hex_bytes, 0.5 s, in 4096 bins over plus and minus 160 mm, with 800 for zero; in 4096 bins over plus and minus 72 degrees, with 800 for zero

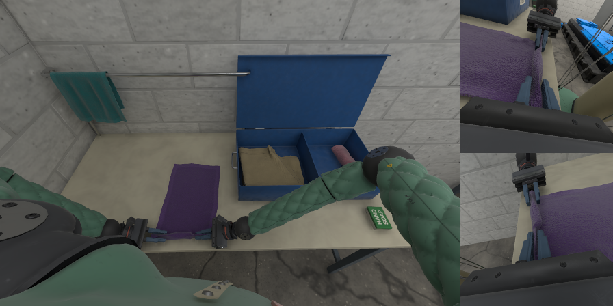R -129 842 269, -92 38 -2, -3 -3 100, 8. L -278 843 267, 92 38 2, 1 3 -100, 21. Base. Head 20 49. Camera 859, 0 76 65, 100 0 0

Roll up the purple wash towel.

8208047F48047F87FCF4D81F8087F8805806807E6B800800800800800
